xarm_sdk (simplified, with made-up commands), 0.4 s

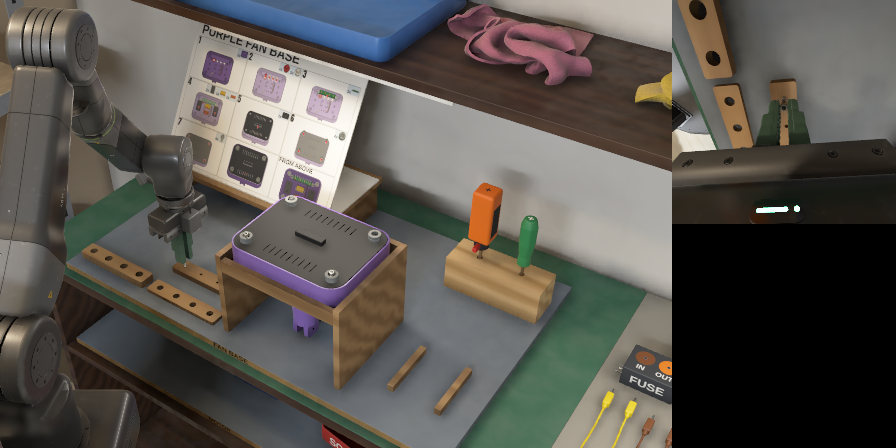R 546 -147 839, 0 0 -100, 82 -57 0, 8. Camera -757 -458 1908, 79 1 -61, 1 -100 -1
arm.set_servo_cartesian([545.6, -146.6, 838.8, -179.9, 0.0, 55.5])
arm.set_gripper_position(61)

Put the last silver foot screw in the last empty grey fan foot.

arm.set_servo_cartesian([532.0, -179.1, 910.5, -180.0, -0.1, 55.5])
arm.set_gripper_position(39)
